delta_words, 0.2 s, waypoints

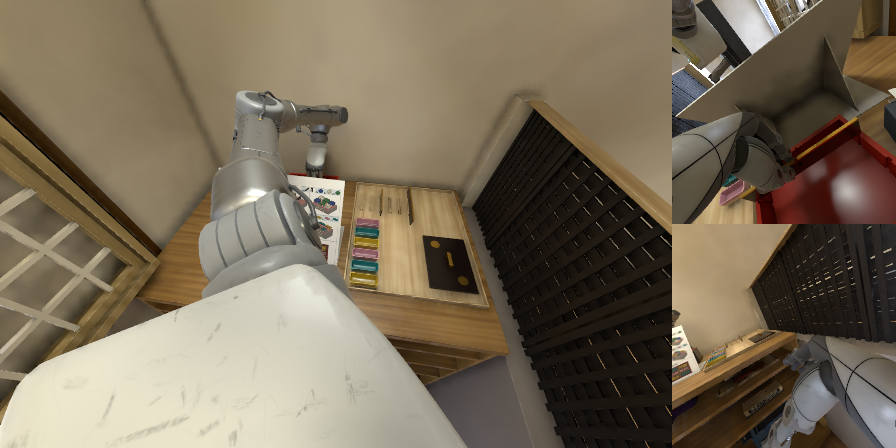R 152 639 -192, -37 52 77, 85 -14 50, 104, tips 9 -10 133, 25 112 135, 6 113 135, -11 113 131. L -87 554 717, -1 100 3, 12 -2 99, 0, tips 17 -42 134, 25 -57 136, 7 -58 135, -11 -47 60. Base. Head 64 48. Camera 695, 0 75 66, 100 0 0

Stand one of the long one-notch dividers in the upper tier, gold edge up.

R right 0 tipaway 0t500500500i500500500m500500500r500500500 L right 2 down 18t499480492i497512495m499509495r500500500 B500500500 E498500
